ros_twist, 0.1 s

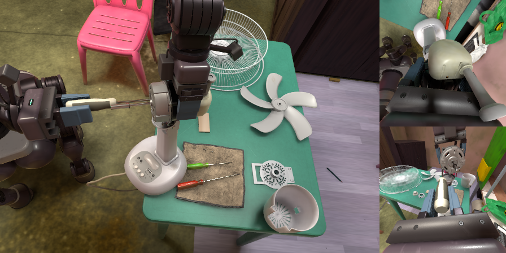R 464 339 1026, 21 98 -5, 95 -19 25, 25. L 531 518 1053, 20 -14 -97, 96 -19 22, 74. Camera 788 368 1447, -42 30 -86, 43 90 10

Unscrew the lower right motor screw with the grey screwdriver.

right_twist: {linear: {x: 0.005, y: 0.004, z: 0.008}, angular: {x: -0.41, y: -2.21, z: 0.14}}
right_gripper: {position: 0.000}
left_twist: {linear: {x: 0.001, y: -0.001, z: 0.000}, angular: {x: 0.00, y: 0.00, z: 0.00}}
left_gripper: {position: 0.065}
